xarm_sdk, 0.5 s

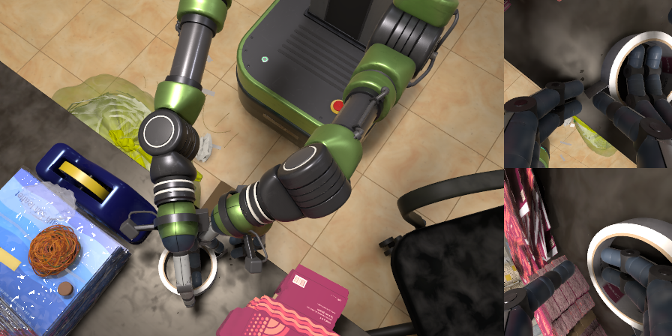R 828 194 33, 53 51 -68, -49 -47 -73, 27, tips 0 -22 146, 12 22 147, -12 22 147. L 737 200 24, 28 -7 -96, 64 -73 25, 10, tips 0 14 146, 12 -13 146, -12 -13 146. Camera 842 321 836, -27 -20 -94, -60 80 1
right.set_servo_cartesian([827.6, 193.7, 32.9, -132.7, -0.1, -46.1])
right.set_gripper_position(183)
right.move_thumb(0.0, -22.4, 145.6)
right.move_index(11.5, 21.8, 146.6)
right.move_middle(-11.5, 21.7, 146.7)
left.set_servo_cartesian([737.3, 199.8, 23.6, 165.6, -9.1, 43.8])
left.set_gripper_position(65)
left.move_thumb(0.0, 13.6, 145.7)
left.move_index(11.5, -13.1, 146.4)
left.move_middle(-11.5, -13.1, 146.4)

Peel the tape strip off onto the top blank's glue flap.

right.set_servo_cartesian([825.6, 192.3, 29.8, -132.0, 0.0, -45.9])
right.set_gripper_position(180)
right.move_thumb(0.0, -22.0, 145.7)
right.move_index(11.5, 21.6, 145.9)
right.move_middle(-11.5, 21.7, 145.7)
left.set_servo_cartesian([743.7, 197.0, 22.5, 165.6, -9.2, 43.8])
left.set_gripper_position(0)
left.move_thumb(0.0, 5.8, 145.5)
left.move_index(11.5, -5.4, 146.5)
left.move_middle(-11.5, -5.4, 146.5)
